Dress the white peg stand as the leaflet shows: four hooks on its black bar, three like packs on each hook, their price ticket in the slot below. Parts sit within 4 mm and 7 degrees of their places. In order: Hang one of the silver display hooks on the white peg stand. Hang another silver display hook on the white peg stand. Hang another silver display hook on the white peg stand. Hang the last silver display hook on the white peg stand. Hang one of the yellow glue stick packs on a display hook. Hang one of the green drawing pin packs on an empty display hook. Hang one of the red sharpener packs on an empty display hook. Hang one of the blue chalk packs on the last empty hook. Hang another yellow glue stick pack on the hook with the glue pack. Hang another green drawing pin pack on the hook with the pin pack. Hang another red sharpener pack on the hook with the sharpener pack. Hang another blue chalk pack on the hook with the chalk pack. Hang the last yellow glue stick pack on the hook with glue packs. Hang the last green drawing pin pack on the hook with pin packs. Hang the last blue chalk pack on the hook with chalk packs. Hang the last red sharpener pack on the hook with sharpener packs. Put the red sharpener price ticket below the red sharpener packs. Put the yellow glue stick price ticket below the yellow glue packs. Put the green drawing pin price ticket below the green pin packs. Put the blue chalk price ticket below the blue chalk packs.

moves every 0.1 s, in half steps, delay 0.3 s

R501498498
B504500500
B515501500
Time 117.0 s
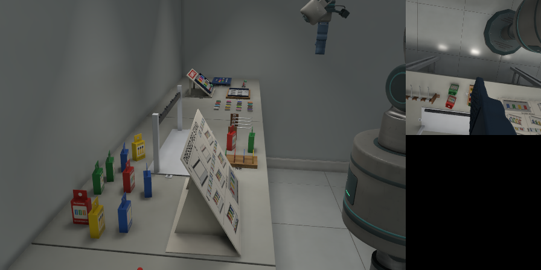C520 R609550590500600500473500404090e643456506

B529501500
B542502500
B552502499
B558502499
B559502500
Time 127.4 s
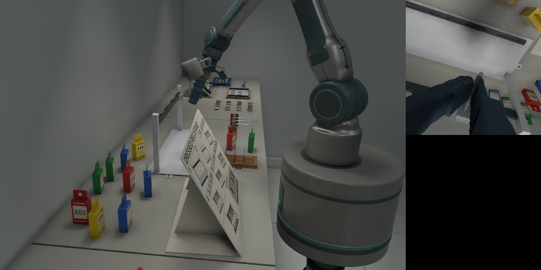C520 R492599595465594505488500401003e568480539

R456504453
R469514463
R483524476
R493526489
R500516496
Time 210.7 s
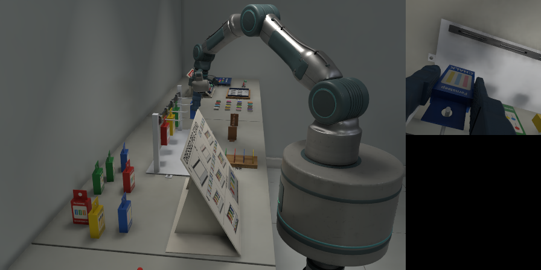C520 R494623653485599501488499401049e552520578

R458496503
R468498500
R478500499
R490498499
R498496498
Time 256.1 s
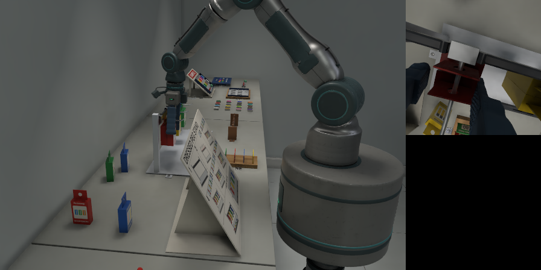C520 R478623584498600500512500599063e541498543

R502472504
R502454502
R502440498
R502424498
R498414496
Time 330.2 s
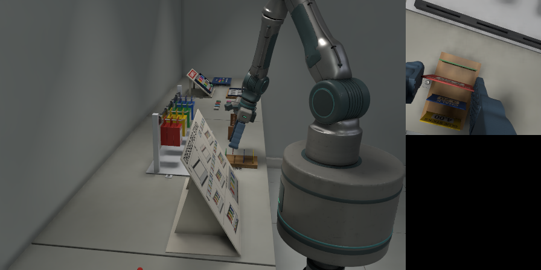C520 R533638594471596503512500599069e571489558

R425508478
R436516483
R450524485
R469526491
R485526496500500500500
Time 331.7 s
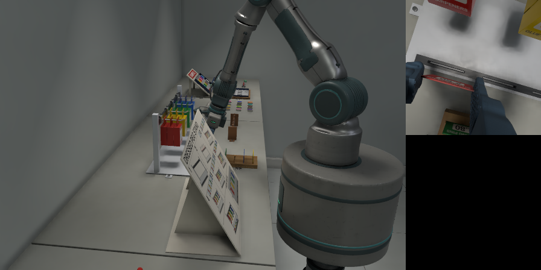C520 R506643587472596503512500599069e553496554

R489508487
R493512493
R500514498
R502514498
R502514498
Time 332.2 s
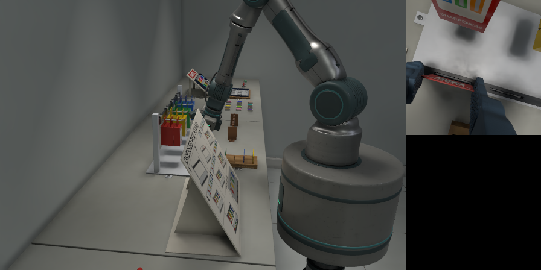C520 R501645583471596504512499599069e549497552

R502514498
R502514498
hold
hold
hold
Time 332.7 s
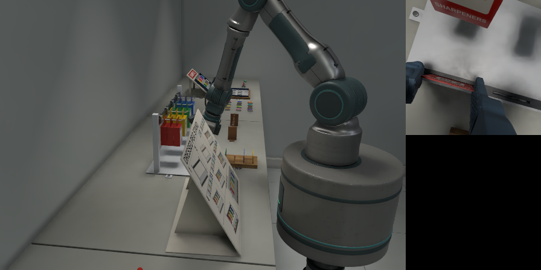C520 R501649583471596504512499599069e547500554

hold
R502498498500500500514
hold
hold
hold
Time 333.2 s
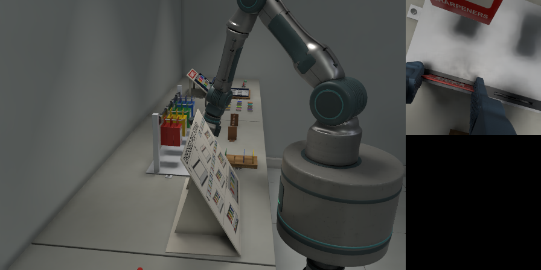C520 R501650583471596504512499599069e546501555

hold
hold
R502486500
R502472502
R510458503
R520452502
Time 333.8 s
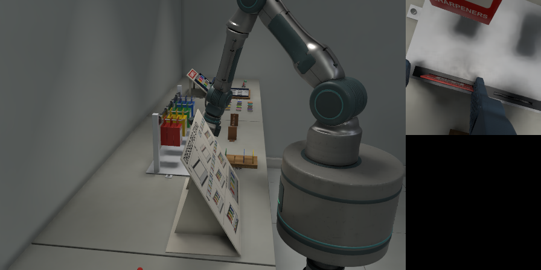C520 R501650583471596504512500599083e546501555

R537458504
R555472506
R574480512
R588484515
R600484515500500500500
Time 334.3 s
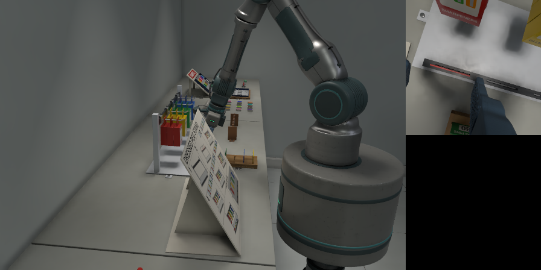C520 R506640585471596504512499599083e553494552

R608484514
R608484514
R604484515
R590486512
R576490512
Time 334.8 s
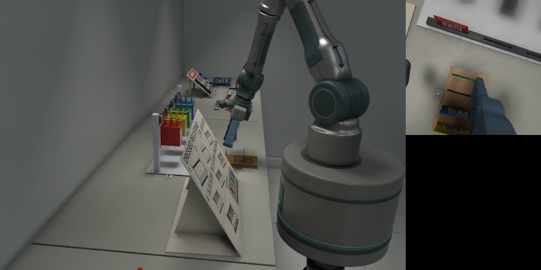C520 R531635590470595504512500599083e569487554

R561502507
R547512505
R528524503
R512528501
R504518498
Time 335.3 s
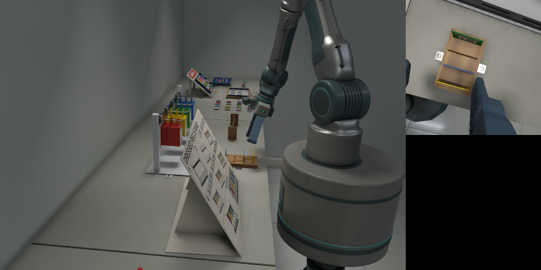C520 R552634593470595504511500599083e582484555

hold
hold
R502498498
R502502498
R500514498
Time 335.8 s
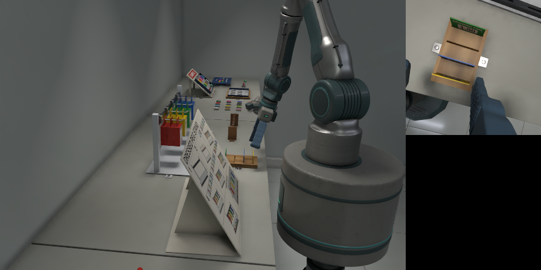C520 R554638594471596504512500599083e583487560

R500526498
R500538498
R502544498
R502536496
R501524494
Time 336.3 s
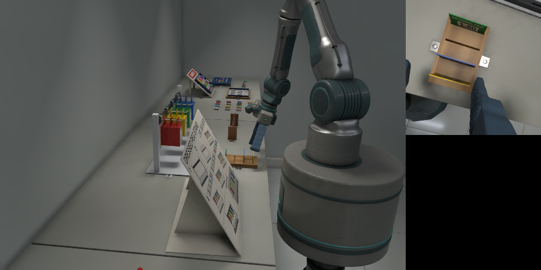C520 R554642594471596504512500599083e582489563

R501512492
hold
R500498498
hold
R502498498500500500483
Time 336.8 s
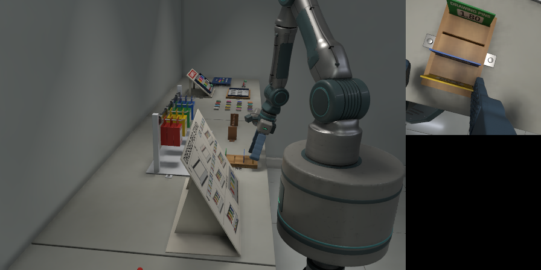C520 R554650593471596504512500599083e579496570

hold
hold
hold
R500498498500500500495
hold
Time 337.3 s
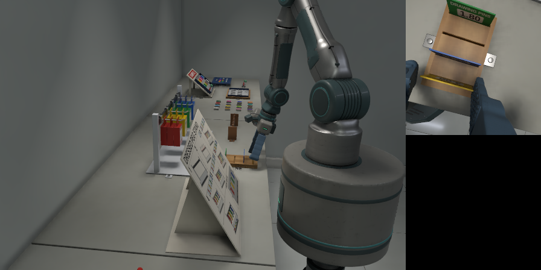C520 R554650593471596504512500599070e579496570

hold
R502482498
R502464498
R500448498
R496442500500502502500
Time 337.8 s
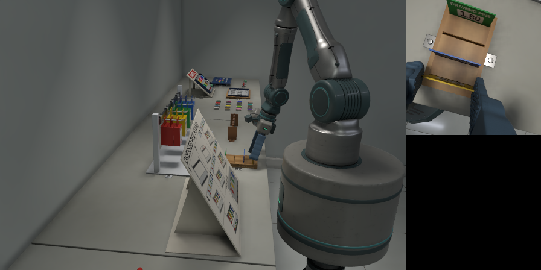C520 R554650593471596503512500599069e579496570

R494446501500506500500
R494454501500510500500
R494468501500522500500
R496478501500532500500
R496484501500538500500
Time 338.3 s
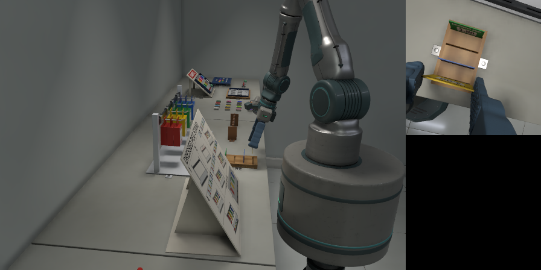C520 R553637593471596505515500599069e582487559

R498488501500538500500
R499490503500538500500
R501490502500538500500
R500490500500538500500
R499490498501538502500
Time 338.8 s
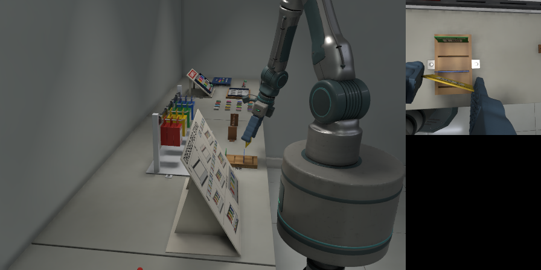C520 R552632594473596512541500591069e582483552

R500490500501538502500
R500490500500538500500
R500492500500538500500
R500492500500538500500
R500492500500538500500
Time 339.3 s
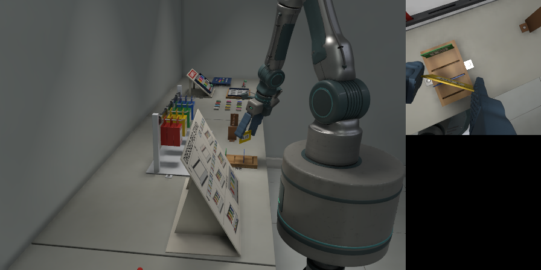C520 R551630595480595522574500568069e580481548

R501492498500536500500
R501490498500536500500
R500490500500538500500
R500492500498538499500
R499492498498538499500
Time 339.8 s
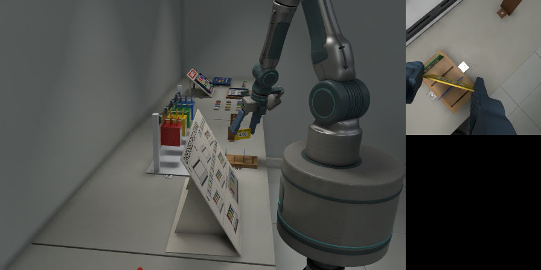C520 R551628596489595527593500538069e578480545

R498492498500538500500
R500492498500538500500
R500492500500538500500
R500490500500538500500
R500490498500536500500
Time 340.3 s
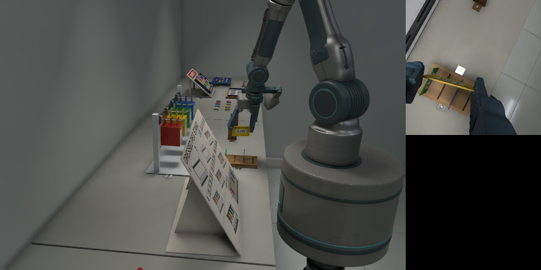C520 R551626596499596529600500502069e575479542

R500492498500536500500
R498492499500538500500
R499492498500538500500
R499490498500538500500
R499492498500538500500
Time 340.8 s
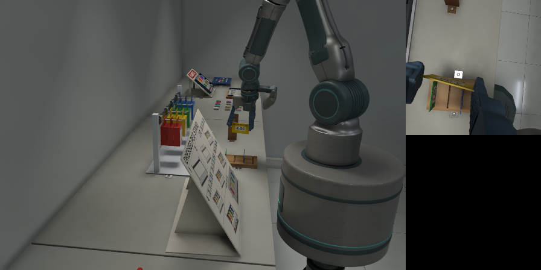C520 R550625596510596527594500467069e572480541

R499492498500538500500
R499492498500538500500
R499490498501538502500
R500492497500538500500
R500492497500536500500
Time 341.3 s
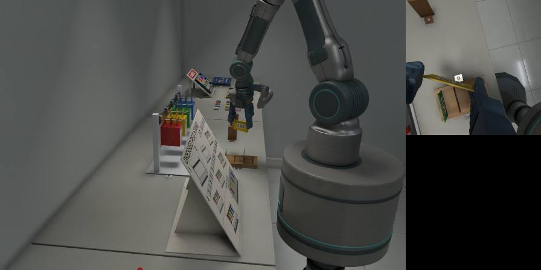C520 R550623597519596522576500435069e570481542

R497492497500538500500
R497490498499538502500
R499492497499538502500
R499492497500538500500
R499492497500538500500
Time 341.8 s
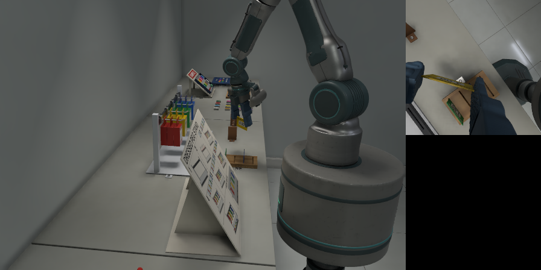C520 R549621597525596515552500414069e568482543

R497492497500538500500
R497492497500538500500
R496492497500538500500
R496492498500538500500
R498492498500536500500
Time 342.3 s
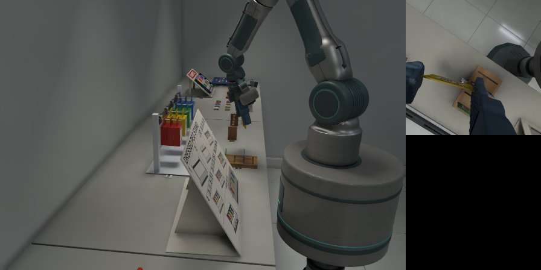C520 R548620596529596504514500401069e567484546

R498492498500536502500
R498492496500538502500
R495490497500538500500
R495492497500538500500
R495492497500538500500
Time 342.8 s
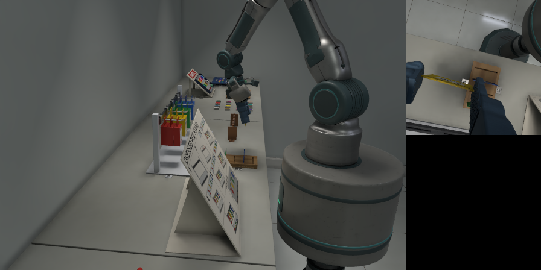C520 R547618596528596494479500402069e567485549

R497492497500538500500
R496492497500538500500
R496490498501538502500
R496490498500538503500
R496492498498538501500
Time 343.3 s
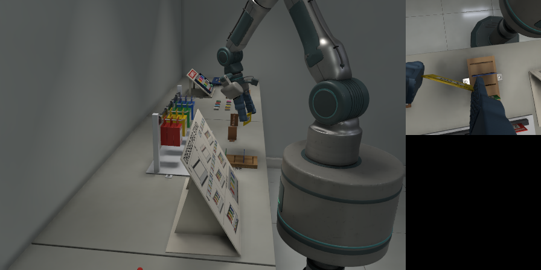C520 R545617596524596484445500416069e567486551

R496492498500538500500
R496492499500538500500
R494492498500538500500
R496492499500538500500
R497492498500536500500
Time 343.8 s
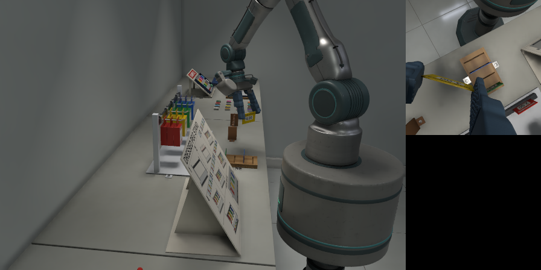C520 R544615596517596477419500441069e569487553

R495490497500536500500
R494490498502538501500
R494492498501538503500
R496492499500538502500
R496492499500538500500
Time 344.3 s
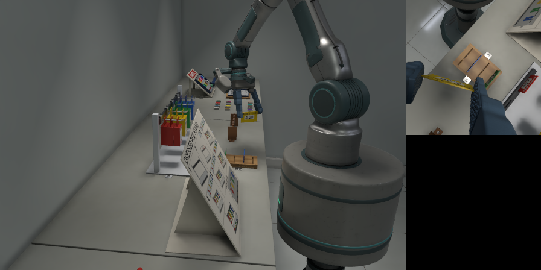C520 R542613597509596472405500470069e571487554

R494492499500538500500
R494492500500538500500
R496492500500538500500
R496490499500538502500
R494490499500538502500
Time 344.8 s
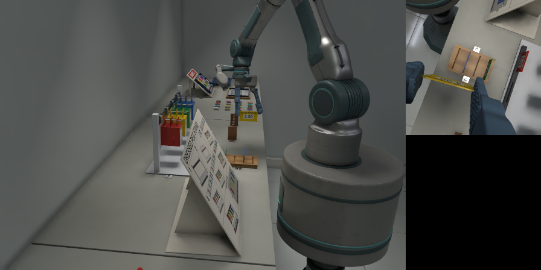C520 R540612597498596471400500506069e574485553

R494492502500538500500
R494492502500538500500
R494492501500538500500
R496492500502538499500
R494492499501538502500
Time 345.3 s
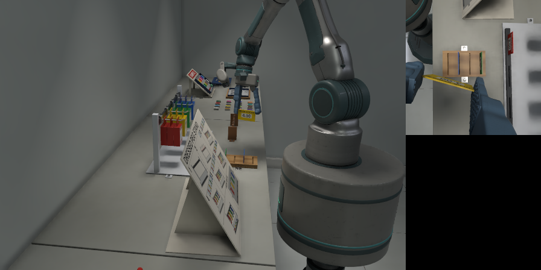C520 R538610598487596474410500544069e577484552

R496492501501534502500
R497494500500520500500
hold
R500496497500502500500
R503496497
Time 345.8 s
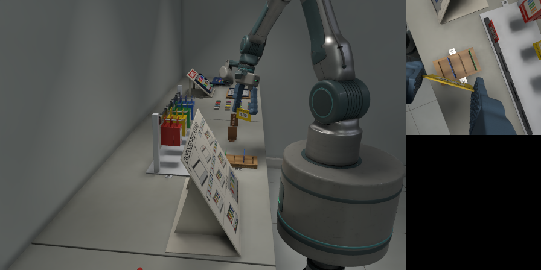C520 R537609599479596480430500571069e579481549

R503496497500502500500
R499496499500516500500
R496494502500530500500
R496492502502536501500
R496492502502538501500
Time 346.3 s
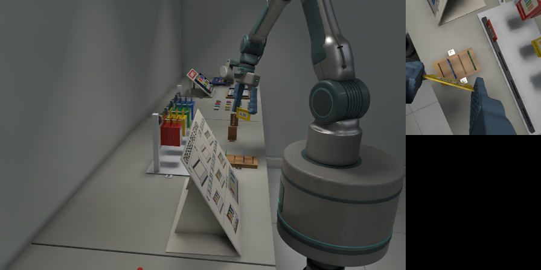C520 R537608599479596480432500574069e579481548

R494492501500538500500
R495492502500538500500
R495492502500538500500
R495492502500538500500
R493492502500538500500
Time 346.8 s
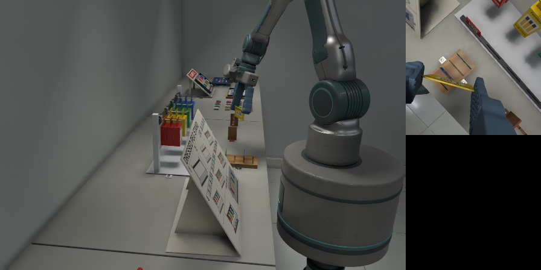C520 R535607600473596489462500592069e581479545

R494490501500538500500
R492488503502538500500
R485486507502536500500
R474482510500522500500
R463478513500510500500
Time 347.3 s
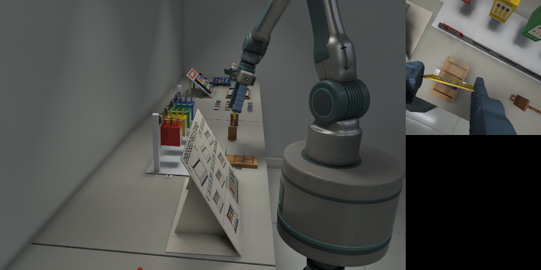C520 R533606601471596499497500600069e582477541

R447478517
R436480521
R432494524
R438514521
R455538515
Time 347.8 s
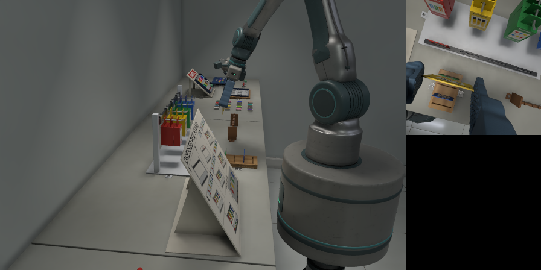C520 R522601605472596504512500599069e579478540

R473558507
R488574501
R496586498
R500596498
R500598498
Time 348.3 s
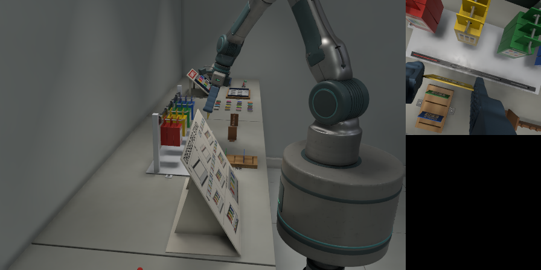C520 R510609610472596503512500599069e569484548

R500588498
R500574498
R500554498
R502536498
R502516498
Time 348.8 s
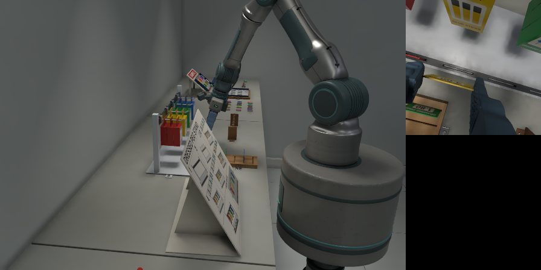C520 R509634610472596503512500599069e560496561

hold
hold
R492498501500500502500
R480502504500500504500
R478508505
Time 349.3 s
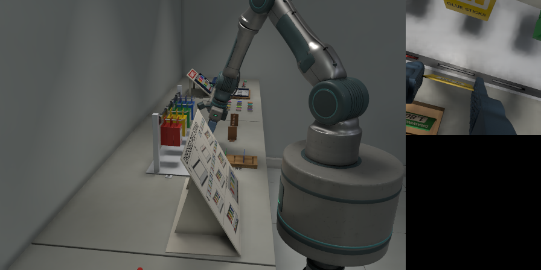C520 R509643610472596504512500599069e557501565

R484510502500500502500
R492510501
R498512498500500502500
R502516498
R502516498
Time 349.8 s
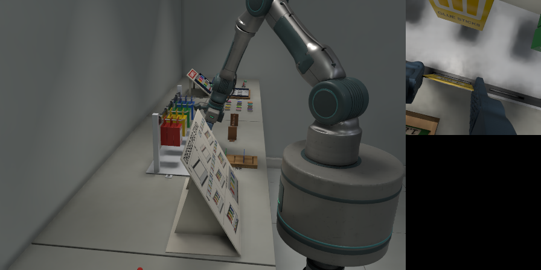C520 R504645612470595504512500599069e555504566

R502516498
R502522498
R502520498
hold
hold
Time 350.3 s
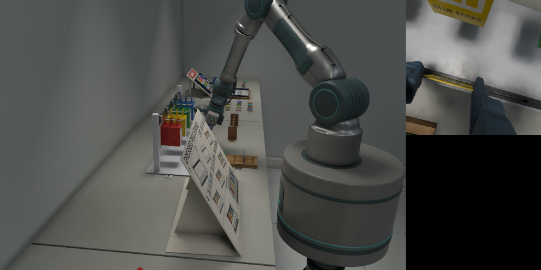C520 R504648612469595504512500599070e554506568

hold
R502500498
R502488498
R502476498
R505470495
R513476494
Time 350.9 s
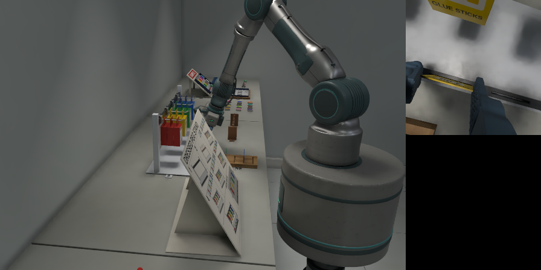C520 R504649611469595503512500599070e553507568

R520484496
R522488497
R524492495
R516496496
hold
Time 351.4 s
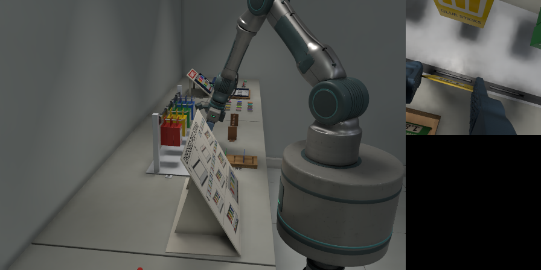C520 R506644611469595504512500599070e556503566

hold
hold
R490498497498500500500
R479500496496498502500
R475504495
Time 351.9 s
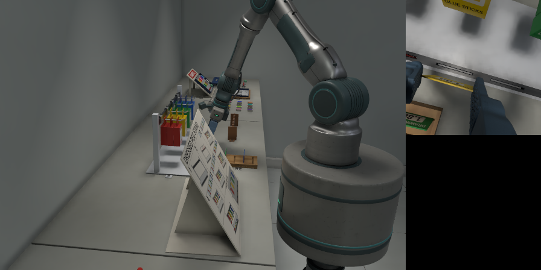C520 R509643611469595504512500599070e558502566

R479506494498498502500
R490508497
R498514498
R502516498
R502516498
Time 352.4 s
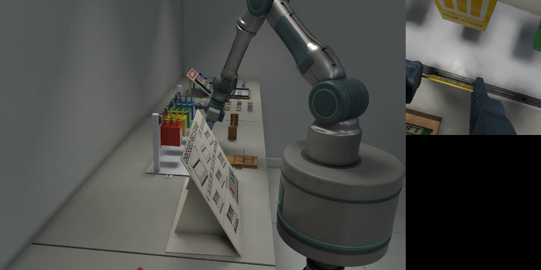C520 R504645611469595501511502599070e555504567

R502514498
R502514498
R502508498
hold
hold
